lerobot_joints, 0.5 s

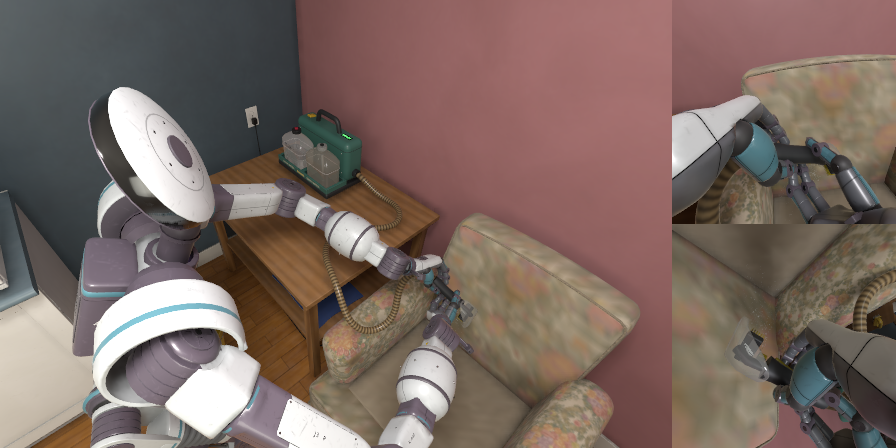R joints 70 37 -62 81 -95 20 -1, 900 -93 743, 87 48 8, -18 47 -87, 31, tips 20 30 153, 29 83 154, 5 80 154. L joints 89 25 -84 89 9 -62 114, 875 -51 779, 36 -37 -86, -89 -40 -20, 25, tips 21 -32 153, 29 -79 154, 5 -75 154. Torso joints 421. Base. Camera 198 -586 1797, 32 66 -68, 90 -43 0
{"right_j1.pos": 70.5, "right_j2.pos": 37.0, "right_j3.pos": -61.7, "right_j4.pos": 80.6, "right_j5.pos": -95.2, "right_j6.pos": 20.2, "right_j7.pos": -0.6, "right_grip.pos": 26, "right_thumb_x.pos": 20.4, "right_thumb_y.pos": 30.0, "right_thumb_z.pos": 152.8, "right_index_x.pos": 29.3, "right_index_y.pos": 83.4, "right_index_z.pos": 153.9, "right_middle_x.pos": 5.2, "right_middle_y.pos": 80.2, "right_middle_z.pos": 154.0, "left_j1.pos": 89.0, "left_j2.pos": 25.0, "left_j3.pos": -83.7, "left_j4.pos": 89.2, "left_j5.pos": 8.6, "left_j6.pos": -61.9, "left_j7.pos": 113.6, "left_grip.pos": 21, "left_thumb_x.pos": 20.7, "left_thumb_y.pos": -31.7, "left_thumb_z.pos": 152.5, "left_index_x.pos": 28.7, "left_index_y.pos": -79.4, "left_index_z.pos": 154.3, "left_middle_x.pos": 5.4, "left_middle_y.pos": -75.4, "left_middle_z.pos": 154.2, "t1.pos": 420.6, "forward.pos": 0.0, "left.pos": 0.0, "turn_left.pos": 0.0}

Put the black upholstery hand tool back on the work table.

{"right_j1.pos": 69.8, "right_j2.pos": 35.0, "right_j3.pos": -62.3, "right_j4.pos": 82.1, "right_j5.pos": -99.8, "right_j6.pos": 18.6, "right_j7.pos": 5.8, "right_grip.pos": 14, "right_thumb_x.pos": 20.8, "right_thumb_y.pos": 65.7, "right_thumb_z.pos": 140.8, "right_index_x.pos": 29.3, "right_index_y.pos": 59.1, "right_index_z.pos": 145.9, "right_middle_x.pos": 5.8, "right_middle_y.pos": 75.7, "right_middle_z.pos": 152.3, "left_j1.pos": 90.3, "left_j2.pos": 28.7, "left_j3.pos": -84.7, "left_j4.pos": 92.9, "left_j5.pos": 10.5, "left_j6.pos": -63.9, "left_j7.pos": 111.1, "left_grip.pos": 9, "left_thumb_x.pos": 26.8, "left_thumb_y.pos": -66.6, "left_thumb_z.pos": 140.5, "left_index_x.pos": 28.4, "left_index_y.pos": -56.5, "left_index_z.pos": 145.2, "left_middle_x.pos": 6.5, "left_middle_y.pos": -66.0, "left_middle_z.pos": 150.3, "t1.pos": 420.4, "forward.pos": -0.2, "left.pos": 0.2, "turn_left.pos": 0.0}
